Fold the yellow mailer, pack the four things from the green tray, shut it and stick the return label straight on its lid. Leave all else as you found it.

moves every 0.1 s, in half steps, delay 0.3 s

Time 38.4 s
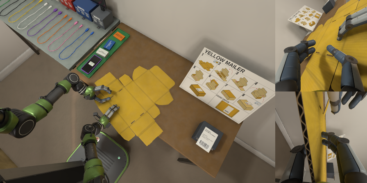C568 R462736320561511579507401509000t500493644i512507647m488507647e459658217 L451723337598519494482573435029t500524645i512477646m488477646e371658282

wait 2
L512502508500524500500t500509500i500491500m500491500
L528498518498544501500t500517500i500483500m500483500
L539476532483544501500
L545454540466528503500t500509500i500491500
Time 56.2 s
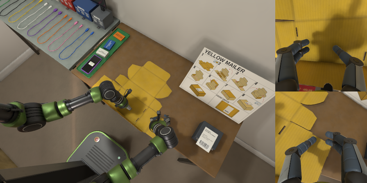C568 R535726305530578555595480476025t500478645i512520646m488520646e467658221 L475726326502596527569519430063t500540646i512461646m488461646e384657288

R543498568524558569500 L482496474493506519500
R538498563522558571500 L484496475493506517500
R534500555520558570500 L486496477494506515500
R531502550517558571500 L489498480494506513500
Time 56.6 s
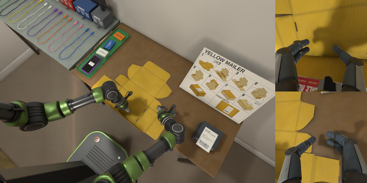C568 R542726316521579558585515449028t500477645i512522646m488522646e477656228 L473726323494597525565523427063t500540646i512461646m488461646e386657288

R525506544515556571500 L490502485495508509500
R521508537514554568500 L489506487496508507500
R512506524509540550500 L491514489496508505500
L492520492
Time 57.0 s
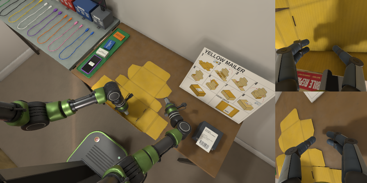C568 R549727326508578562547552429028t500477645i512522646m488522646e489651236 L471726320486597522560526424063t500540646i512461646m488461646e388657289

R501500504 L493522494
L493518494
L495514496
L493514496
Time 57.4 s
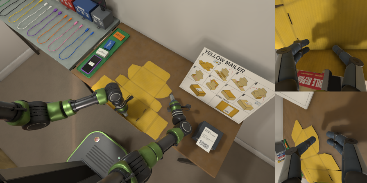C568 R550728329501576565522563425028t500477645i512522646m488522646e493649239 L470729318484597521557526422063t500540646i512461646m488461646e389656289

Lt500502500
Lt500503500
Lt500504500
Lt500505501
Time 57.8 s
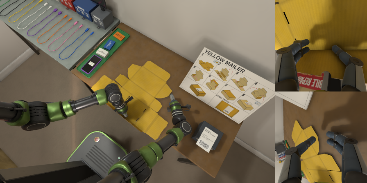C568 R550728329502576565521563425028t500477645i512522646m488522646e493649239 L470729318486597520557525422060t500538645i512461646m488461646e389656289

hold
Lt500505501
Lt500506501
hold
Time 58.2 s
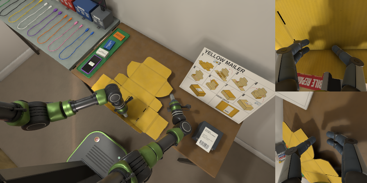C568 R550728330502576565521563425028t500477645i512522646m488522646e493649239 L470730318486597520557525422061t500539645i512461646m488461646e389657289

R498496499
Lt500506501
Lt500507501
hold
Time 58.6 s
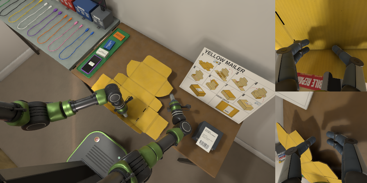C568 R550728330502576565521563425028t500477645i512522646m488522646e493649239 L470730318486597520557525422061t500539645i512461646m488461646e388657289

R496498499 Lt500507501
hold
hold
hold
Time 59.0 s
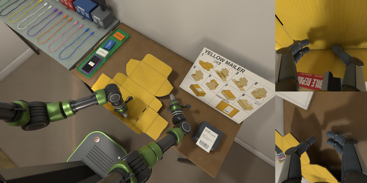C568 R550728330502576565521563425028t500477645i512522646m488522646e493649239 L470730318485597520557525422062t500540645i512461646m488461646e388657289

hold
hold
hold
R502472492510488501500t500491500i500508500m500508500 Lt500504500
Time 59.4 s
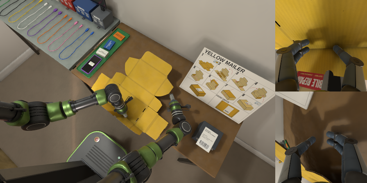C568 R550728330502576565521563425028t500477645i512522646m488522646e493650239 L469730318485597520557525422064t500542646i512461646m488461646e388657289

R504448485519476499500
R507426483529468500500
R502424486535468502500i500503500 Lt500503500
R490436499533474501500
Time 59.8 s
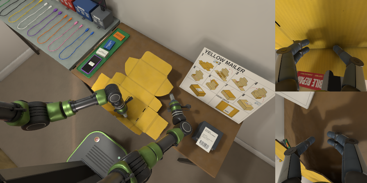C568 R550724329499574568525566429040t500471645i512527647m488528646e494649238 L469730318485597520557525421064t500542646i512461646m488461646e389657289

R477452516529482502500
R455470535
R436482549
R424492555
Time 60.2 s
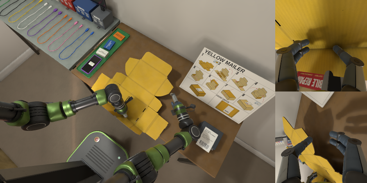C568 R549714328488561578534577446045t500468645i512530646m488530646e499647239 L469730317485597520557525421063t500541646i512461646m488461646e389657289

R421494559 Lt500503500
R419496560
R423496557
R443498540 Lt500502501
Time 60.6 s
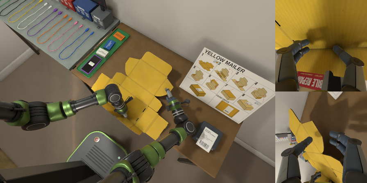C568 R539712337486558580535579449045t500468645i512530646m488530646e493649240 L469730318485597520557525421064t500542645i512461646m488461646e389657289

R467498522
hold
hold
Lt500501500
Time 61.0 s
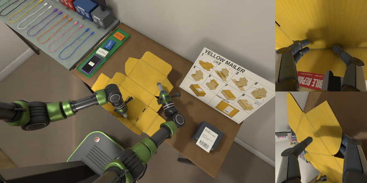C568 R530712344486558580535579449045t500468645i512530646m488530646e487651240 L469730318485597520557525421064t500542646i512461646m488461646e389657289

hold
Rt500503500i500496500m500496500
Rt500504500i500495500m500495500 L498500501
R498500499501500498500t500504500i500495500 L498494501t500501500
R499514502497504495500t500504500i500495500m500495500 L499488504
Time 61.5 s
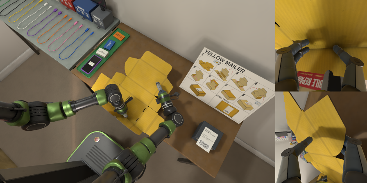C568 R529712344486558580535579449044t500469645i512530646m488530646e487651240 L469730317485597520557525421064t500541646i512461646m488461646e389657289

R499528504494508492500t500504500m500501500 L503480505
R499540504491512489500t500501500i500500501m500500501 L504470507t500499500
R499544504489514487500t500502499i500498499m500497499 L507464510503498497500
R501546504487514486500t500507498i500494498m500493498 L515472515509492482500
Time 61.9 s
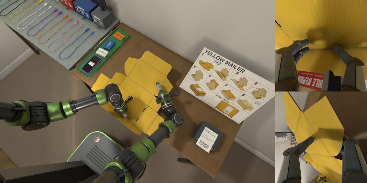C568 R530714345488559580535578448034t500474645i512524646m488525646e487651241 L470729318485597521556526422064t500542646i512461646m488461646e389657289

R501544504487514486500t500510497i500491497m500490497 L521484521517486463500t500499500
R499532502491510489500m500493498 L526496524524482451500
Rt500506499i500494499m500495499 L530504525528482444500
Rt500501501i500498501m500498501 L530510525530480440500
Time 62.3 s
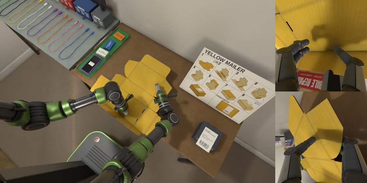C568 R530721346498564577537572441022t500480643i512519645m488520645e486651241 L472725320491597524561524424064t500541646i512461646m488461646e386657288

Rt500499501i500500501m500500501 L531518523529482442500
Rt500498501m500501501 L520526518521486456500
Rt500498502i500500501m500501501 L510536509
Rt500498502i500501501 L503540505
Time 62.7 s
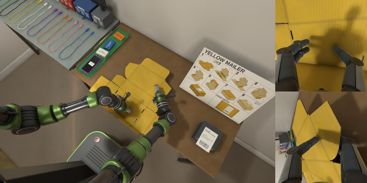C568 R530724346502566575537569438015t500484643i512516645m488516645e485651241 L478726325517591538574513434063t500541646i512461646m488461646e376658284

Rt500498501m500502501 L499540502
R500498500 L496532501t500501500
Rt500496500i500505500m500504500
Rt500496501m500503500 Lt500503500
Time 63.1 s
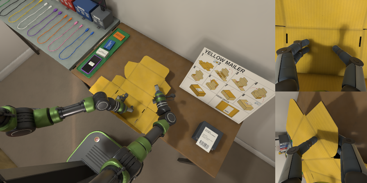C568 R530724346502566575537569438020t500481645i512517646m488518646e485651242 L480730326526586543578507438061t500539645i512461646m488461646e374658283

Rm500503500 Lt500503501
Lm500500501
Rt500499500 L494520498t500504501
Rm500498500
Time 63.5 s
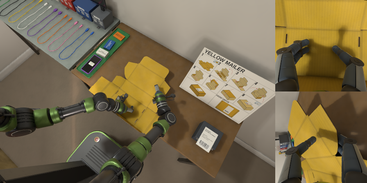C568 R530724346502566575537570438028t500478645i512521646m488524647e486651242 L480731326527586543578507438061t500539645i512461646m488460646e374658283

Lt500504501
Ri500501501m500497500 Lt500505501
Rm500496499 Lt500505502
Lt500506502m500500502
Ri500499500m500496499
Rm500496499
Rm500495499 Lt500507501
hold
R496496499501498498500 Lt500508501
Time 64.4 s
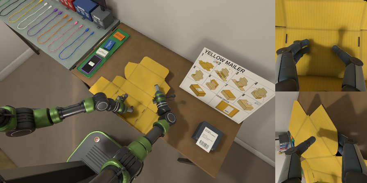C568 R530724346502566575537569438030t500476646i512523647m488524647e486651242 L480731326527586543578507437061t500539646i512461646m488461647e374658283

R482484491506488493500
R466468480513474485500
R459456468523458477500 Lt500509501
R460452458532446469500m500495499 Lm500499500
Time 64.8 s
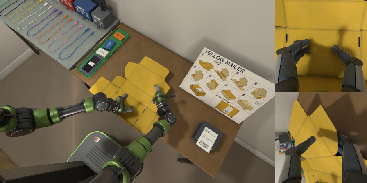C568 R530723346502566576538569439030t500476646i512523647m488523647e485651242 L480731326527586543578507438061t500539646i512461646m488461647e374658283

R460448449539442463500
R461448441542444460500
R458454436544446454500 Lt500510500
R456462434543450450500m500495499
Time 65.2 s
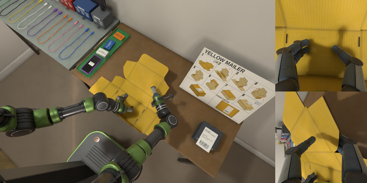C568 R525718342494558581555570454030t500476646i512522647m488524647e485652239 L480731326527586543578507438061t500539646i512461646m488461647e374658283

R456472434543452444500m500495499 L496522499
R458482434542456441500 Lt500510501m500498501
R460490437541462437500 Lm500497501
R463498442541468435500
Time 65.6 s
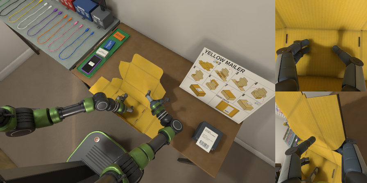C568 R517709332479539590583556495029t500476646i512522647m488523647e485653235 L480731326527586543578507437062t500540645i512461646m488461646e374658283

R464504444540470430500
R467508449536472433500i500500499 Lt500511501m500497501
R475506462525480449500m500496498
R485504479 Lm500497501
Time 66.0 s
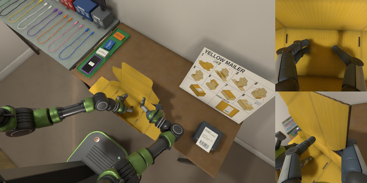C568 R511708322473527592595522522029t500476646i512523647m488522647e481655231 L480731326527586543578507437062t500540645i512461646m488461646e374658283

hold
Rm500497499 Lt500512500m500496501
hold
hold
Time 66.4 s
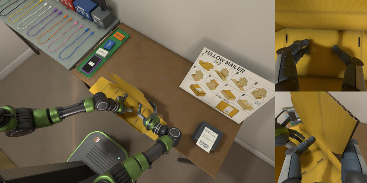C568 R507708317469522593594493533029t500476646i512523646m488521646e477656228 L480731326527586543578507437062t500540646i512461646m488461646e374658283

R510496515490508522500m500498499
R520492533477518545500 Lm500495501
R528490547466524563500
R535494553460526570500i500500501m500498500 Lt500511501
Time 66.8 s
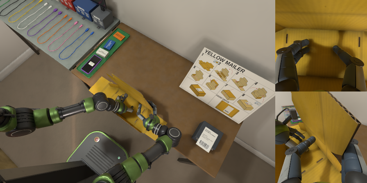C568 R507708317469522593594494532029t500476646i512523646m488521646e477656228 L480731326527586543578507438062t500541645i512461646m488461646e374658283

R536500558458530569500m500499500
R539506561458536569500 L496520499
R540516563457542565500m500499500 L496510499m500495501
R541522561460544559500i500499500 L496498499
